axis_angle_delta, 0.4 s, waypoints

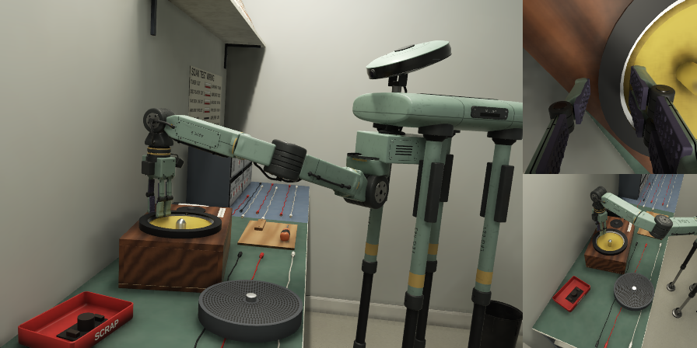R 855 -11 158, 0 0 -100, -63 78 0, 39. Base. Camera 876 1234 462, -24 -96 -15, -97 24 7

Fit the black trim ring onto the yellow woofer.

position: -0.1 0.8 1.7; rotation: -0.26 0.16 0.95 0.2; gripper: 8.0
base: 0.0 0.0 0.0
